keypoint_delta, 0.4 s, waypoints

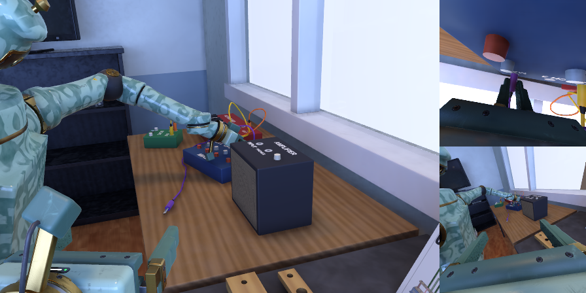R -121 209 331, 10 14 99, 99 0 -10, 110. L 88 393 1140, 81 52 29, -34 -1 94, 14. Base. Camera 471, -2 32 95, 100 5 0

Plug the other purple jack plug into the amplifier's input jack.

R500500499 L499500499494500515504500485 B500500500
